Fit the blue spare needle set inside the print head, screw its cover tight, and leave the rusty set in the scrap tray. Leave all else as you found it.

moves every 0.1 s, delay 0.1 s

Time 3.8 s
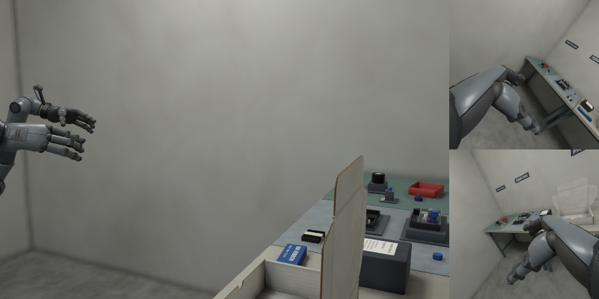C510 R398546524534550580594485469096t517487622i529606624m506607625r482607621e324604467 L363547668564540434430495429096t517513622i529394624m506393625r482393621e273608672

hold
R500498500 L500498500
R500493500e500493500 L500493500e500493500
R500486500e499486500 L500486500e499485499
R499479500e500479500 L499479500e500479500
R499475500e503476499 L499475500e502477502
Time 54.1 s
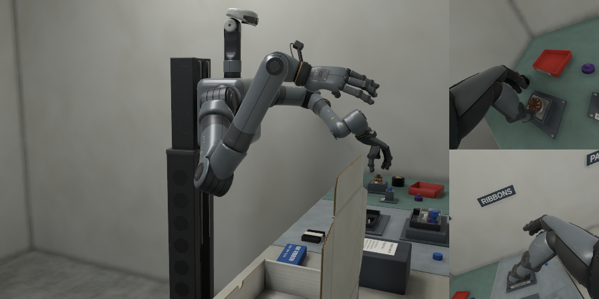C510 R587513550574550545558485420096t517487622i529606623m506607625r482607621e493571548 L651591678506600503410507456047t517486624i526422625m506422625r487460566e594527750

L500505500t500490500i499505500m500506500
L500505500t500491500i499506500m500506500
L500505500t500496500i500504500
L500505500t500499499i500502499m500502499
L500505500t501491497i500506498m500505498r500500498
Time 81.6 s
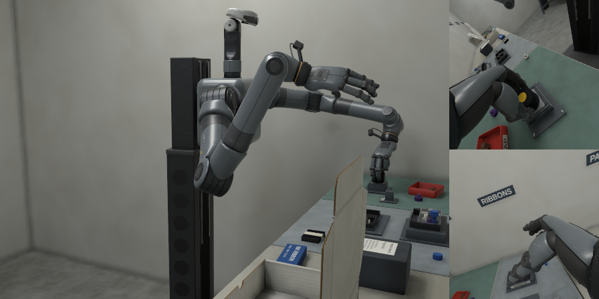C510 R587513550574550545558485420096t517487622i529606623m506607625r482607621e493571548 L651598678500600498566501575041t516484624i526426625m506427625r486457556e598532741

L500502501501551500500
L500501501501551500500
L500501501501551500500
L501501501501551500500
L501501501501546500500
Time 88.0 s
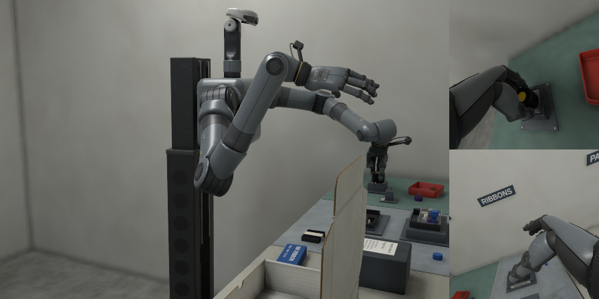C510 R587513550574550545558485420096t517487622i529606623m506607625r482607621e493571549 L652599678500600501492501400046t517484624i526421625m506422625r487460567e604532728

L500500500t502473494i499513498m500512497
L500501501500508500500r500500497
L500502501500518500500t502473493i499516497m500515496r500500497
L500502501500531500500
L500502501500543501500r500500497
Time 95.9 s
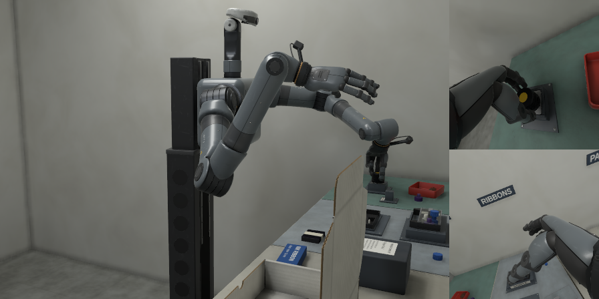C510 R587513550574550545558485420096t517487622i529606623m506607625r482607621e493571548 L651598678500600501498501400057t517490624i527417624m506417624r487460566e604528727

Lt500496500i500504500m500504500
L500499499t500490500i499510500m500509500
L500499499500501500500t500495500i500502500m500502500
L501499500500502500500t501486499i500506500m500506499r500500498
L501499501500502500500t501478496i499509499m500508498r500500497
L500500501t502473493i499513498m500512497
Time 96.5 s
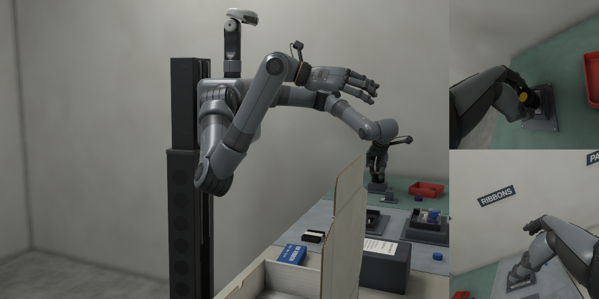C510 R587513550574550545558485420096t517487622i529606623m506607625r482607621e493571548 L651598678499600501496501400045t517484624i526422625m506422624r487460566e604528726

L500501501500504500500r500500497
L500502501500514500500t502472492i499516497m500513496r500500497
L500502501499526500500
L500502501499539500500m500513497r500500497
L500502501499548501500t503474493i499514497m500512497
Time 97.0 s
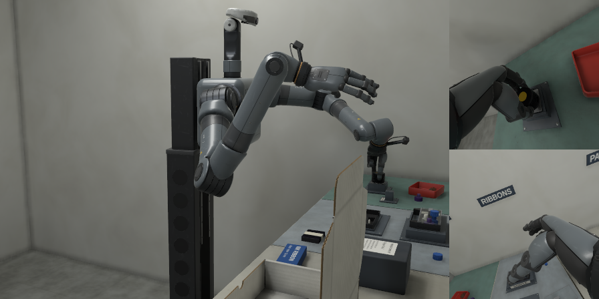C510 R587513550574550545558485420096t517487622i529606623m506607625r482607621e493571548 L651598678500600500475500403040t516481623i526424625m506424624r487459561e603527730

L500502501500550501500t503475494i499513498m500511498r500499497
L500503501500551501500t503477495i499512498m500510498
L500502501499552501500t503478495i499511498m500509498r500499498
L499502501499552501500t502480496i499510499m500508499r500499499
L499502500499552501500r500499499
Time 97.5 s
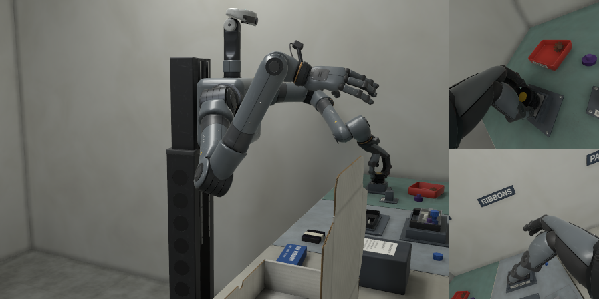C510 R587513550574550545558485420096t517487622i529606623m506607625r482607621e493571548 L651598678500600501407500462041t517482623i526424624m506425624r487459558e594521749

L499503500499551501500t502481496r500499499
L499503500499552502500m500508498
L498503501499552502500
L499502500497549503500
L506497500496540503500t502479496i499512498m500509498
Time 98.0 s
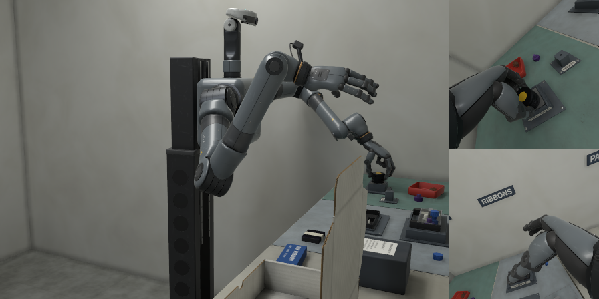C510 R587513551574550545558485420096t517487622i529606623m506607625r482607621e493571549 L651598678500600502416499555041t517481623i526423625m506424624r486457556e584515760

L510499502497531507500
L497503499496532514500t501477495m500510498
L490504497497549509500m500508498
L493504499497571495500t500478495i499513498
L498504501495576488500i499512498m500510498
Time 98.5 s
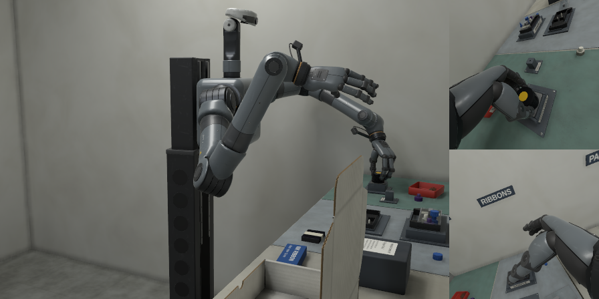C510 R587513550574550545558485420096t517487622i529606623m506607625r482607621e493571548 L651598678489599500476497597041t516481623i526424625m506424624r486457556e590515753

L499503500496567493500
L499502500498557499500t504479496
L500502500500552501500
L500502500500551501500
L499502501500551501500
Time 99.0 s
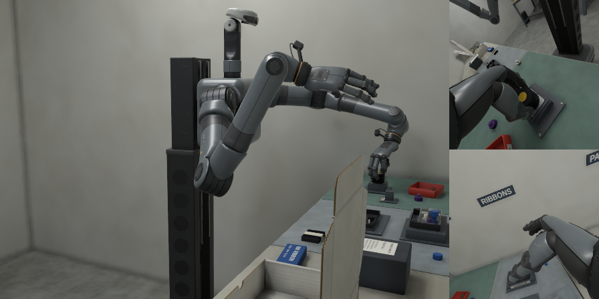C510 R587513550574550545558486420096t517487622i529606623m506607625r482607621e493571548 L652598678500600497581501558041t517481624i526424625m506425624r486457556e602527734

L499502501501552501500
L499502501501552501500
L500502501500551501500t502479495i499510498m500508498
L500502501500543501500
L500501501501534500500t502480496
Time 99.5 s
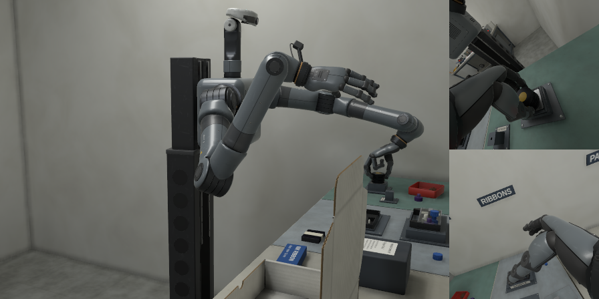C510 R587513550574550545558486420096t517487622i529606623m506607625r482607621e493571548 L652598678497600497594502467041t517482624i526424625m506425624r486457556e606531716

L500501501501519500500t503478495i499511498
L500501501501507500500t503477495m500509497
hold
Li499512498
Lt502482497i499509499m500507498e500497499
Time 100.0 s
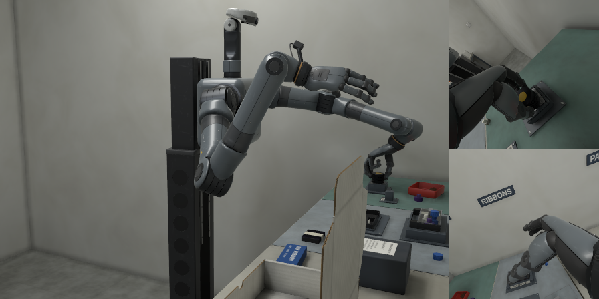C510 R587513550574550545558485420096t517487622i529606623m506607625r482607621e493571548 L652598678497600498579502439041t517482623i526424624m506425624r486457556e606531716

L500501501500499500500t501494500i500503500m500502500
L500501501500498500500t500501500i500499500m500499500e500495500
Lt500501500i500499500m500499500e501494498
L500501501501494501500t500501500i500498500m500498500
L500501501501477500500t500501500i500497500m500497500
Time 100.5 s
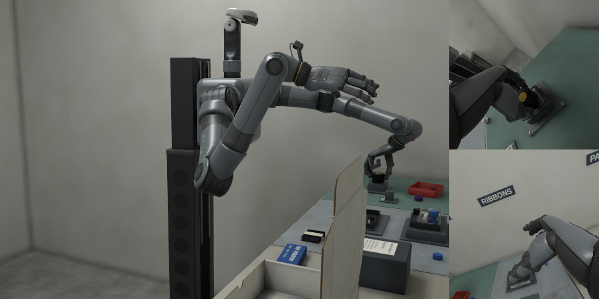C510 R587513550574550545558485420096t517487622i529606623m506607625r482607621e493571549 L652599678497600498580501440044t516484624i526423625m506424624r486457556e606528715

L500501501502459500500t501506500i501494500m500494500r500501502e499502503
L500500501502450500500t501507500m500494500r500501505
L500500500501449500500r500503506
L500500501501449500500t500502500r500502506e495496531
L500500501501448500500r500501505
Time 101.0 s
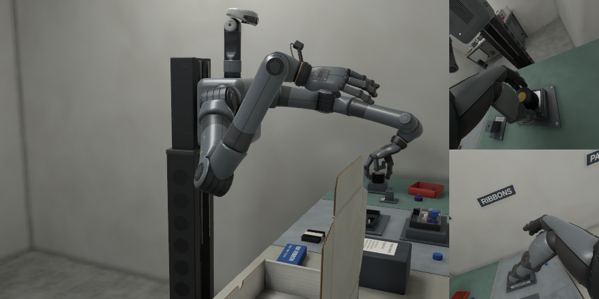C510 R587513550574550545558486420096t517487622i529606623m506607625r482607621e493571549 L652599678497600499600503507057t517491624i527417625m506417624r487459561e606530720

L499500500501449500500t500499500r500500504
L499499500501449500500
L500499500501449500500
L500499500501448500500
L499499500501448499500e476480539
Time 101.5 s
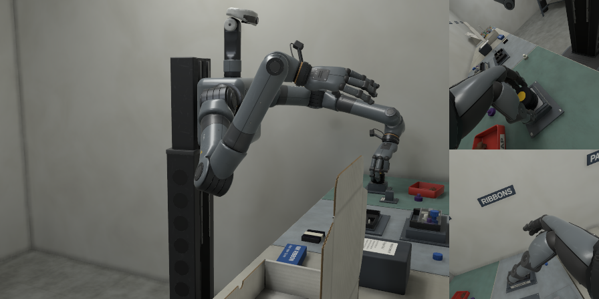C510 R587513551574550545558485420096t517487622i529606623m506607625r482607621e493571549 L652599678497600500551501586057t517490624i527417625m506417624r487460566e598526743

L499500500501450499500
L499499500500458499500
L499499499499466499500
L500500499500470499500
L500500500500471499500e492488507
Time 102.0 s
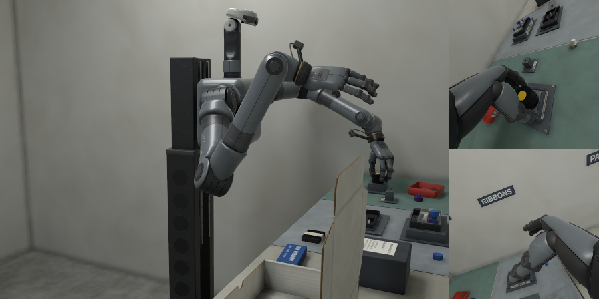C510 R587513550574550545558485420096t517487622i529606623m506607625r482607621e493571548 L652599679497600500469499595057t517490624i527417625m506417624r487460566e587516757

L498499499500471499500
L498499498500473500500
L498501499500472500500e496506505
L500501500501466499500
L501500499501459499500
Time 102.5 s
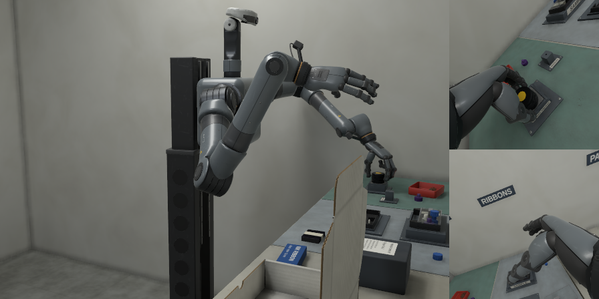C510 R587513550574550545558485420096t517487622i529606623m506607625r482607621e493571549 L651599678498600500425498566057t517490624i527417625m506417624r487460566e584515760

L501499499500454499500
L500499499501451499500e516515483
L501500499501449499500
L501499499501449499500e525514469
L500499500502449500500
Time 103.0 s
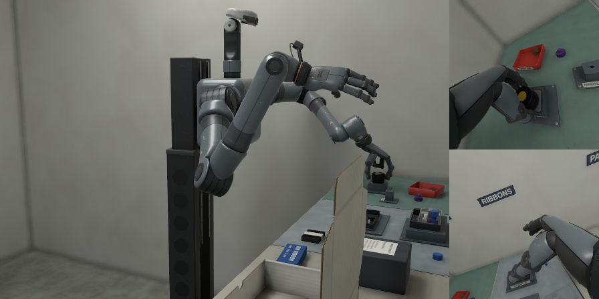C510 R587513551574550545558485420096t517487622i529606623m506607625r482607621e493571548 L652599678499600499401499486057t517490624i527417625m506417624r487460566e590523755

L500499500502449500500
L500499500502448500500
L500499500501448500500e516514462
L500498500501452500500
L499498500501457500500e511499469
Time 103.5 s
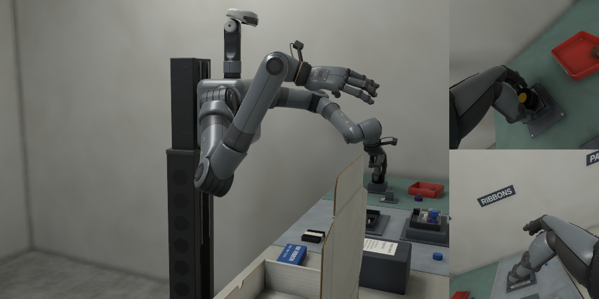C510 R587513550574550545558485420096t517487622i529606623m506607625r482607621e494571548 L652599679500600499456499410057t517490624i527417625m506417624r487460566e601531736

L499500500501471501500e508491478
L500499499501487500500
hold
hold
Li500501500
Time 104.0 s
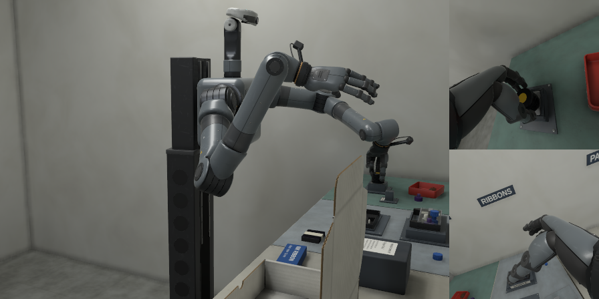C510 R587513550574550545558485420096t517487622i529606623m506607625r482607621e493571549 L652599678500600501499501400057t517490624i527417625m506417624r487460566e604530727

L500499500499501500500t500494500i499506500m500506500
L500499500499502500500t500489500i499512500m500512500
L500499500t500489500i499512500m500512500
L500499500500501500500t499500500i500499500m500499500
L500499500500502500500t500492498i500500499m500499499r500500499
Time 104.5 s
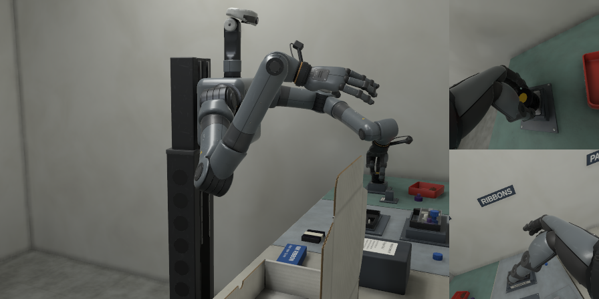C510 R587513550574550545558485420096t517487622i529606623m506607625r482607621e493571549 L652598678500600500497500400044t517486624i526425625m506426625r487460566e604530727

L500500500t501480496i500506498m500505497r500500497
L500501500500508500500t502472494i499512498m500511497
L500502501500518500500i499512498r500500497
L500502502500531500500t502472493i499516497m500514497r500500497
L500503501500542501500
